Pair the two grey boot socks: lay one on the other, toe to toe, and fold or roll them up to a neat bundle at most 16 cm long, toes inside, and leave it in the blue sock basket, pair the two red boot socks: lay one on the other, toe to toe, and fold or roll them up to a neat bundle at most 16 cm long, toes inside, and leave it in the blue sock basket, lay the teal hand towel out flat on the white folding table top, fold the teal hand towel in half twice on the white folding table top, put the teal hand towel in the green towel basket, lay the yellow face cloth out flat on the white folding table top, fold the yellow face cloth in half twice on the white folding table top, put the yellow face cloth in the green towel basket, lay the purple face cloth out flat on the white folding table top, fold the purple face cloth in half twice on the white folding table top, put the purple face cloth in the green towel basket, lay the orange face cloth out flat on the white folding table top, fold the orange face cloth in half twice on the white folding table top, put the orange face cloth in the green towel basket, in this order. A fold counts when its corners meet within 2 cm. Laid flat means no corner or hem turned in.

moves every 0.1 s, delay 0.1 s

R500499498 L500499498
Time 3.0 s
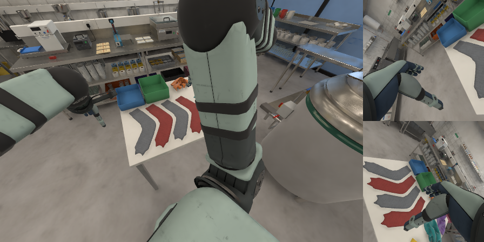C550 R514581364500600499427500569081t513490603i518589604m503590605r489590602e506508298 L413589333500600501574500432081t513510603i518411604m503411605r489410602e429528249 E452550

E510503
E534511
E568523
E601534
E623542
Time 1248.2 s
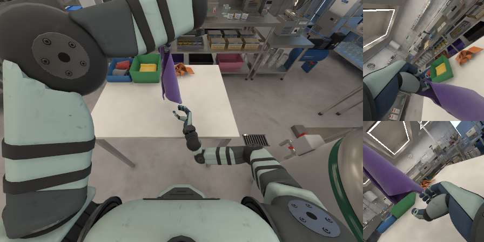C556 R490629357421490561561499579031t513518604i517561605m503562605r490562603e568623292 L479561379487595528539531413000t510467605i519460605m501458607r490461602e460521288 E500556

R486496507503500505500e482505500
R486494508503500504500
R486492508503500504500
R487490509504500504500
R488490509504500504500
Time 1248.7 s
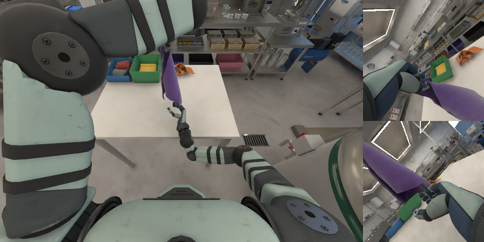C556 R483627362422479560561500579032t513517604i517562605m503562605r490562603e559625292 L479561379487595528539530413000t510467605i519460605m501458607r490461602e460521288 E500556

R490491508503500503500
R493493505501500502500
R496496503501500501500
hold
R500498500
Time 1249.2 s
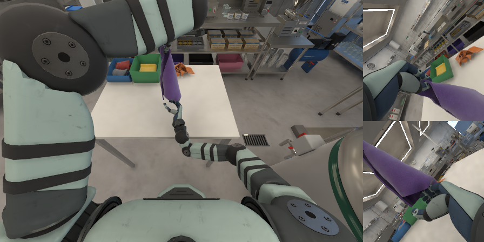C556 R479623366424473559561499579032t513517604i517562605m503562605r490562603e553625293 L479561379487595528539530413000t510467605i519460605m501458607r490461602e460521288 E500556

hold
R500499499
hold
hold
hold
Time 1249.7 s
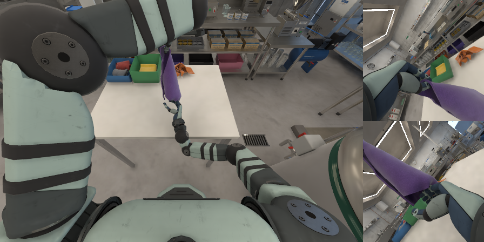C556 R479623366424473559561499579032t513517604i517562605m503562605r490562603e552625293 L479561379487595528539530413000t510467605i519460605m501458607r490461602e460521288 E500556

hold
R501500499
hold
hold
hold
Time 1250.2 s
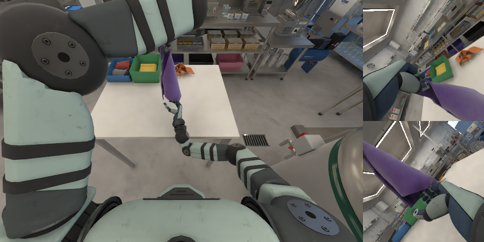C556 R479623366424473559561499579032t513517604i517562605m503562605r490562603e553625293 L479561379487595528539530413000t510467605i519460605m501458607r490461602e460521288 E500556

hold
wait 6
R498498498
R497497498
R496495499
R495493499
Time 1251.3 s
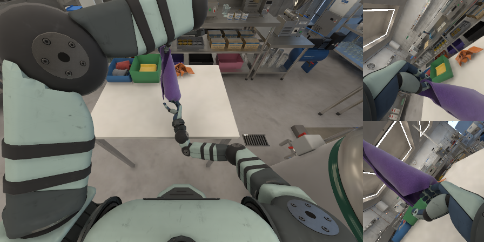C556 R478623366424473559561499579032t513517604i517562605m503562605r490562603e552625293 L479561379487595528539530413000t510467605i519460605m501458607r490461602e460521288 E500556

R493492500
R493491501
R493492502
R493492502
R493492503
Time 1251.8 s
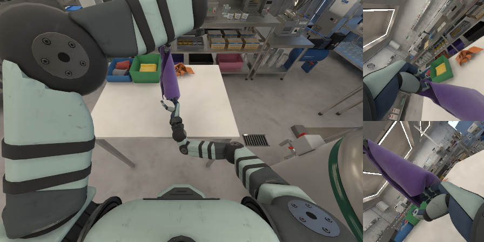C556 R475619367424473559561499579032t513517604i517562605m503562605r490562603e550623295 L479561379487595528539530413000t510467605i519460605m501458607r490461602e460521288 E500556

R493492505
R494494505
R495495505
R496496503
R498497502
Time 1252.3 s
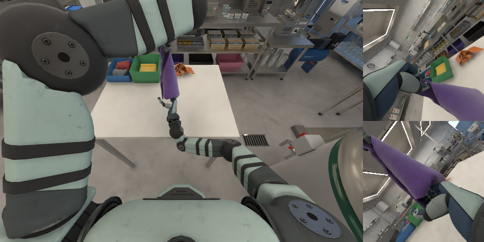C556 R472616370424473559561499579032t513517604i517562605m503562605r490562603e547621296 L479561379487595528539530413000t510467605i519460605m501458607r490461602e460521288 E500556

hold
R500499499
hold
hold
hold
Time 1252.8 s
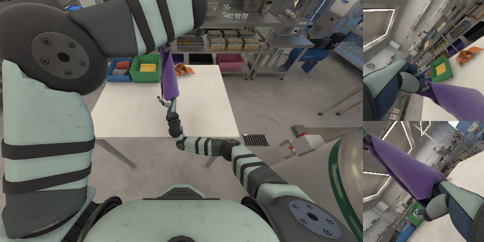C556 R471615371424473559561499579032t513517604i517562605m503562605r490562603e546621297 L479561379487595528539530413000t510467605i519460605m501458607r490461602e460520288 E500556

hold
hold
hold
hold
hold
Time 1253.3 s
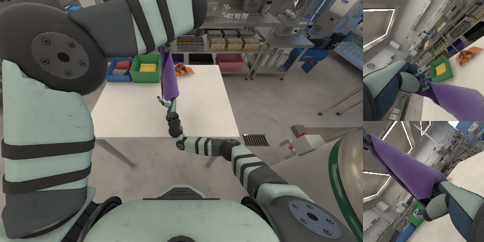C556 R471615370424473559561499579032t513517604i517562605m503562605r490562603e546621297 L479561379487595528539530413000t510467605i519460605m501458607r490461602e460520288 E500556

hold
hold
hold
hold
Rt500502500i500498500m500498500r500497500
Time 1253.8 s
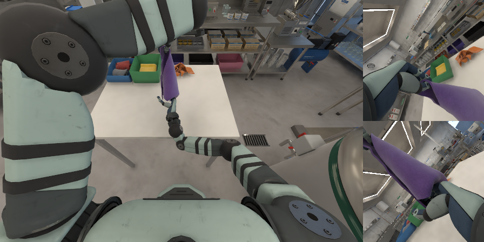C556 R471615370424473559561499579032t513517604i517562605m503562605r490562603e546621297 L479561379487595528539530413000t510467605i519460605m501458607r490461602e460520288 E500556

R500499500t500505500i500495500m500495500r500494500
R501499500
R501499500t500504500i500495500m500495500r500494500
Rt500504500i500495500m500495500r500494500
Ri500495500m500495500r500494500
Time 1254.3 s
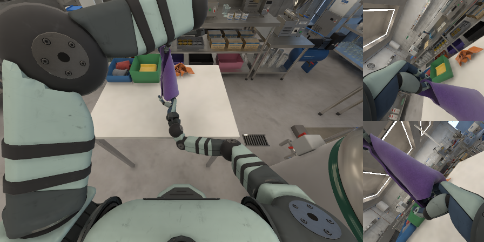C556 R471615371424473559561499579022t513522604i517556605m503556605r490555603e547621297 L479561379487595528539530413000t510467605i519460605m501458607r490461602e460520288 E500556

Rt500503500i500495500m500495500r500494499
Rt500504500i500495500m500495500r500494499
Ri500495500m500495500r500494500
Rt500504500i500495500m500495500
Rt500504500i500495500m500495500r500495500
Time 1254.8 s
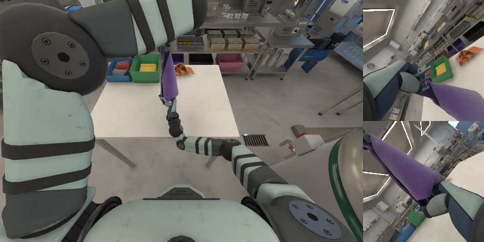C556 R471615371424473559561499579009t513527604i517549605m503549605r490546602e547621297 L479561379487595528539530413000t510467605i519460605m501458607r490461602e460520288 E500556

Rt500504500i500494500m500495500r500495500
Rt499504500i500494500m500495500r500495500
Rt500505500i500493499m500494500r500495500
Rt500507500i500494498m500494500
Rt500506498m500497498
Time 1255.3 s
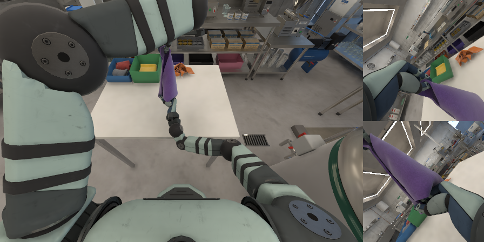C556 R471615371424473559561499579002t513529606i518543606m503543607r490539603e547621297 L479561379487595528539530413000t510467605i519460605m501458607r490461602e460520288 E500556

Rt501514496i499491497m501495497
Rt502521492i498487494m501493495
Rt502523491i498486494m501492496
hold
hold
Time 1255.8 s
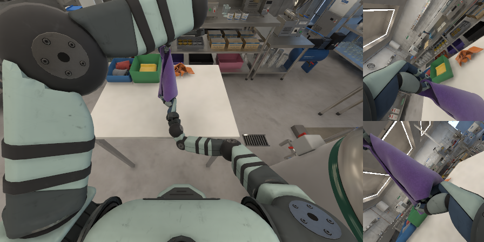C556 R471615371424473559561499579000t513530606i519542605m503543606r490538602e547621297 L479561379487595528539530413000t510467605i519460605m501458607r490461602e460520288 E500556

hold
hold
hold
hold
hold
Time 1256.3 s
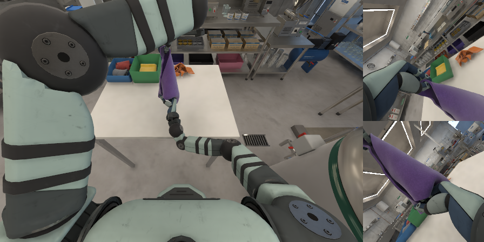C556 R471615371424473559561499579000t514529606i521541605m503543607r490538602e547621297 L479561379487595528539530413000t510467605i519460605m501458607r490461602e460520288 E500556

hold
hold
hold
hold
hold
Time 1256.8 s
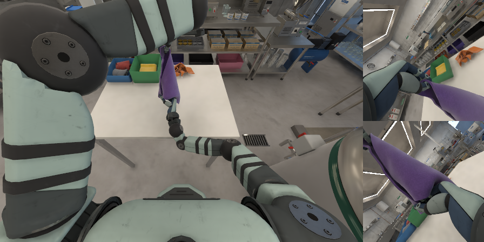C556 R471615371424473559561499579000t514529606i521541605m503543607r490538602e547621297 L479561379487595528539530413000t510467605i519460605m501458607r490461602e460520288 E500556

hold
hold
hold
hold
R502499500500500499500 L499499499500499499500
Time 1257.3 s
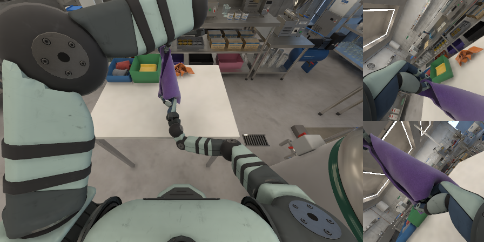C556 R471615371424473559561499579000t514529606i521541605m503543607r490538602e547621297 L479561379487595528539530413000t510467605i519460605m501458607r490461602e460520288 E500556

R505498501501500497500 L497499500500499497500
R510497503501499493500 L495500502501498495500
R513496504501498490500 L494500504501496494500
R517495506502498488500 L493500505500495492500
R520494507503498486500e530487506 L493500506500494490500
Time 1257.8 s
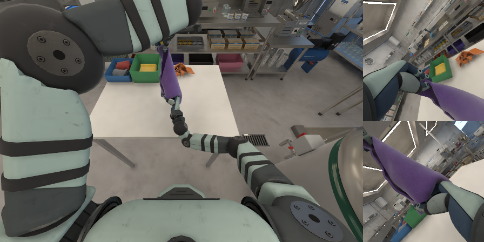C556 R476615373420481557559491580000t514529606i521541605m503543607r490538602e553618299 L478561381493596528545528415000t510467605i519460605m501458607r490461602e459521289 E500556

R520494508502498485500 L492500506500494490500
R519493508502498484500 L491500505501494490500
R519492507503498484500 L491501505501494490500
R519492507503498485500 L492502505500494490500
R519491508502498485500 L492502506500494490500
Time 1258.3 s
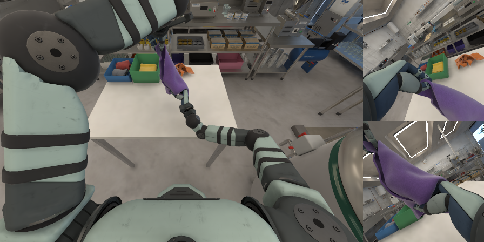C556 R486612377416501554551472581000t514529606i521541605m503543607r490538602e568609301 L474561385508596528558518421000t510467605i519460605m501458607r490461602e455523292 E500556

R518491508502498485500 L493502506501494490500
R518491507503498485500 L493503505501494490500
R517491507503498485500 L492503505501494490500
R517490508502498485500e518479498 L492504505500495490500
R516489508502498484500e517479497 L493505505500495490500
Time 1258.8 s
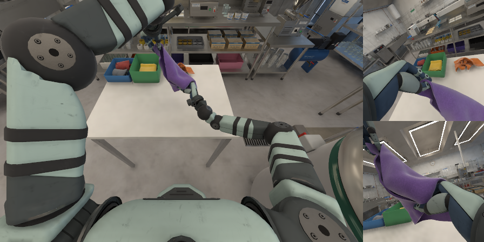C556 R496608381417522551539456581000t514529606i521541605m503542606r490538602e581597301 L471563389522593530569507428000t510467605i519460605m501458607r490461602e451525295 E500556

R516489508502497484500 L493505505500494490500
R516488508502497485500 L494505504501494490500
R515488508502498485500 L496506504501494490500
R514488508503498484500 L496507504500494490500
R514487508503498485500 L496507505500494490500
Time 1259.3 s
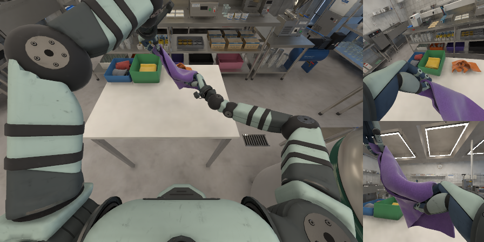C556 R505603386424543549521445581000t515529606i521541605m503542606r490538602e589585300 L469566392535587534576494435000t510467605i519460605m501458607r490461602e446528298 E500556

R514486509502498485500 L496508505501494490500
R512485509502498485500 L496508504501494490500
R511485508502498485500 L497509503500495490500
R511485508502498484500 L497510503500494490500
R511485508503498484500e498483501 L498510503501494490500
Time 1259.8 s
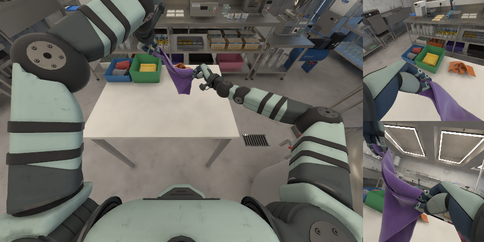C556 R512597391436560548502439579000t515529606i521541605m503542606r490538602e592574299 L468571396547580538580480444000t510467605i519460605m501458607r490461602e442531301 E500556

R510484508503498485500e497485501 L498510504501494489500
R509485508502498485500 L499510504500495490500
R508483508502498485500 L500511503500494490500
R507484508503498484500 L501510503500494490500
R507484508503498485500 L502511503500494490500
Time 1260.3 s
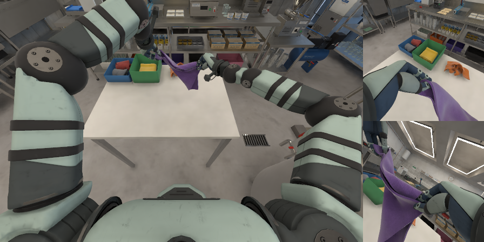C556 R518589396453574549482438576000t515529606i521541605m503542606r490538602e591564299 L468576398556570544581465453000t510467605i519460605m501458607r490461602e438535303 E500556

R506484509502498485500 L503511504501494490500
R505485508502499486500 L504511503501495491500
R504487506502499488500 L503509502500496492500
R503491504501499492500 L501506501500497494500
R502493502501499495500 L501503500500498496500
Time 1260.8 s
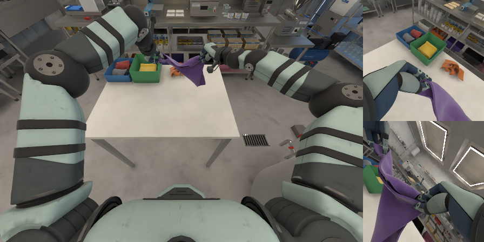C556 R522583400471581551465442573000t515529606i521541605m503542606r490538602e586554300 L470581401562560550578452460000t510467605i519460605m501458607r490461602e435539305 E500556

R501496500501500497500 L501501499
hold
hold
hold
hold
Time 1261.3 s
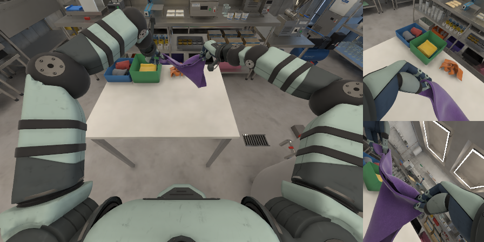C556 R523582401473582551463442573000t515529606i521541605m503542606r490538602e584552300 L470582402563559551578451461000t510467605i519460605m501458607r490461602e434540306 E500556

hold
L499500497
hold
hold
hold
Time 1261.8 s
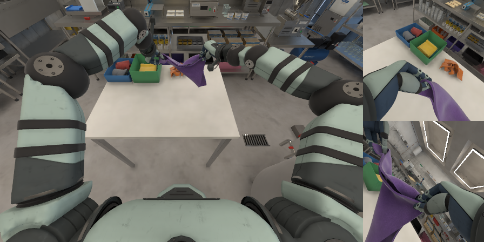C556 R523582401473582551463442573000t515529606i521541605m503542606r490538602e584553300 L470582401563559551578451461000t510467605i519460605m501458607r490461602e434540306 E500556

hold
hold
hold
hold
hold
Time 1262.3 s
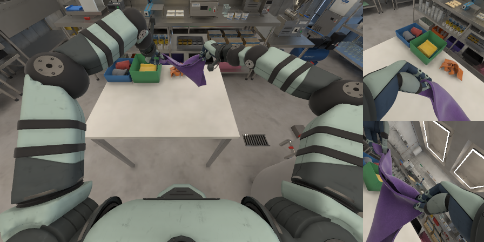C556 R523582401473582551463442573000t515529606i521541605m503542606r490538602e584553300 L470582401563559551578451461000t510467605i519460605m501458607r490461602e434540306 E500556

hold
hold
hold
hold
hold
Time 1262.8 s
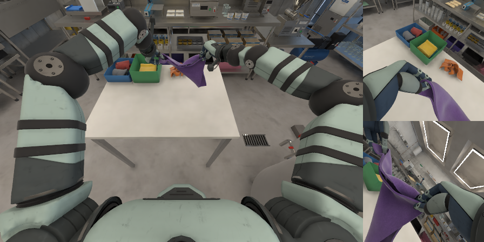C556 R523582401473582551463442573000t515529606i521541605m503542606r490538602e584553300 L470582401563559551578451461000t510467605i519460605m501458607r490461602e434540306 E500556

hold
hold
E500494
E500474
E500445
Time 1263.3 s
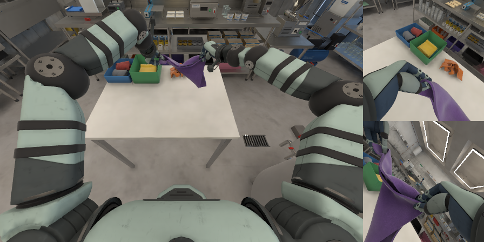C555 R523582401473582551463442573000t515529606i521541605m503542606r490538602e584553300 L470582401563559551578451461000t510467605i519460605m501458607r490461602e434540306 E500555

E500422
E500417
E500436
hold
hold
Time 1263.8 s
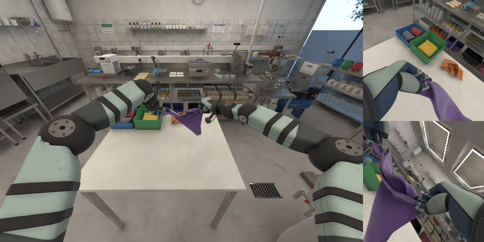C535 R522588397473582551463442573000t515529606i521541605m503542606r490538602e584558296 L470588397563559551578451461000t510467605i519460605m501458607r490461602e434546302 E500535

hold
hold
hold
hold
hold
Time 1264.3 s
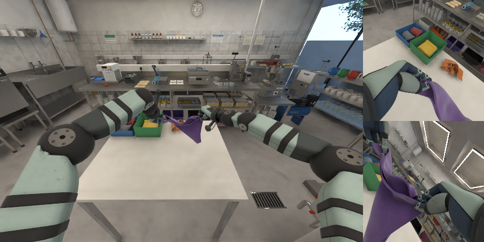C533 R522588397473582551463442573000t515529606i521541605m503542606r490538602e584559296 L470589397563559551578451461000t510467605i519460605m501458607r490461602e434547301 E500533

hold
hold
hold
hold
hold
hold
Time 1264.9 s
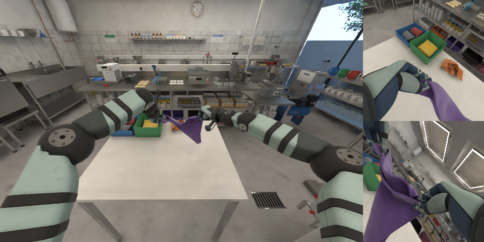C533 R522588397473582551463442573000t515529606i521541605m503542606r490538602e584559296 L470589397563559551578451461000t510467605i519460605m501458607r490461602e434547301 E500533

hold
hold
hold
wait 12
R499499498 L499500497499499499500
R499498497499500499500 L499500496498498498500
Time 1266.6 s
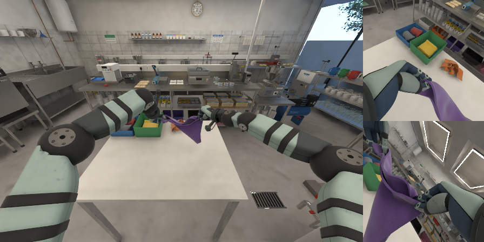C533 R522588397473582551463442573000t515529606i521541605m503542606r490538602e584559296 L470589397563559551578451461000t510468605i519460605m501458607r490461602e434547301 E500533

R499496495 L499501493495496495500
R499495494498501498500 L499501490493494493500
R499494493498502497500 L500501488491493491500
R498494493498502497500 L500502487489492490500
R498494492497502497500 L500503487488492489500
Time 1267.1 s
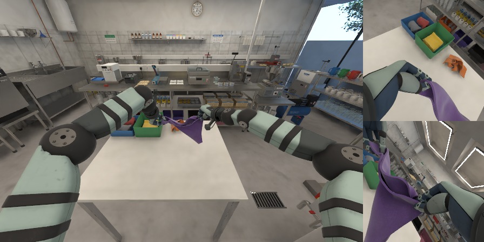C533 R522586395477584549462446575000t515529606i521541605m503542606r490538602e584556295 L470589393565557550574438475000t510467605i519460605m501458607r490461602e434547302 E500533

R498494492497501497500 L500503487488492490500
R498493492497501497500 L500502487488492490500e509500500
R498494493497502497500 L500502487489492490500e506499500
R498493492497502497500e494495501 L500502486489491489500e504500500
R498494492497502497500 L499503486488491489500e503501500
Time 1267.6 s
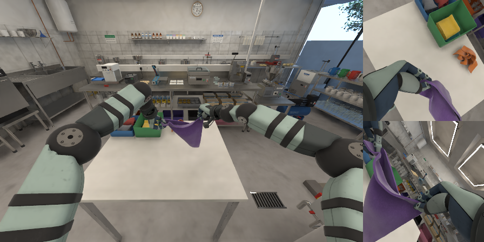C533 R521584391483588545462452579000t515529606i521541605m503542606r490538602e582552294 L471591388569555548562422500000t510468605i519460605m501458607r490461602e437547302 E500533

R498493493498501497500 L499502486488492490500e502500500
R498493493498501496500 L500502486489492490500e500500501
R499494492497502496500 L500502486489492489500e498502501
R498494492497502497500 L501503486489492489500e495501500
R497494492497502497500 L500503486488492489500e494501500
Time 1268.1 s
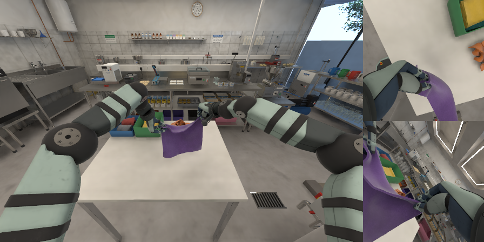C533 R521581388489591541461458582000t515529606i521541605m503542606r490538602e580548293 L471592381572551547544414526000t510468605i519460605m501458607r490461602e436546301 E500533

R498494492497502497500 L500502486488492490500e493502500
R498493493497502497500 L501502486489492490500e490503500
R498494493498501497500 L501502486489492490500
R498494492498501497500 L501503487488492490500
R498494492497502497500 L501503487488492489500e487507501
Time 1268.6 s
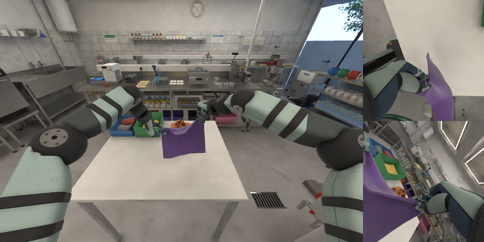C533 R520578384495593537461464585000t515529606i521541605m503542606r490538602e577544293 L472593375574547548522416549000t509468605i519460605m501458607r490461602e430547301 E500533

R498494492497502497500 L502503486489492489500
R497494492497501497500 L501502486489492489500
R497494492497501497500 L502502486489492489500
R498494492497502497500 L503502486488492490500
R498494492498502497500 L502502487488492490500e481513498
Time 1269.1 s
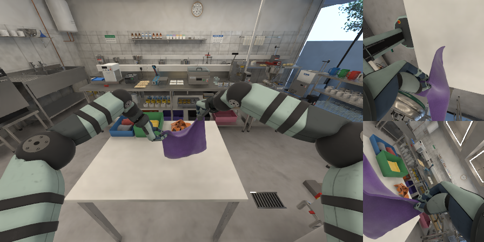C533 R519576381501595532462471588000t515529606i521541605m503542606r490538602e573540292 L473595369575542550497426567000t509468605i519460605m501458607r490461602e421551301 E500533

R498495492498502497500 L503502486489492489500
R497495492497502497500 L503502486489492489500
R496494492497501497500 L503501487489492489500
R497495493498501497500 L502501488490493491500
R499496494498501498500 L502501490491494492500
